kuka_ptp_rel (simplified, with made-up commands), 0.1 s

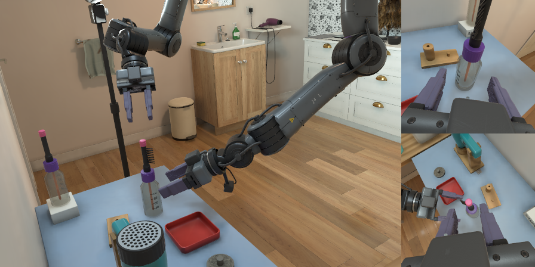R joints 3 22 -14 111 -63 -46 43, 458 -104 270, 43 47 -77, 74 -67 0, 39. L joints 8 14 -42 65 -20 5 6, 455 -32 93, 49 -76 -44, -84 -54 0, 72. Torso joints 742. Base. Camera 979 565 555, -69 -62 -39, -64 76 -8

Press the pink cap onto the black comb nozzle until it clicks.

R: PTP_REL {A1 0.00, A2 -0.12, A3 0.65, A4 0.67, A5 -1.38, A6 -0.15, A7 1.01}
L: PTP_REL {A1 -0.55, A2 0.71, A3 0.25, A4 1.39, A5 -0.14, A6 -0.44, A7 0.31}
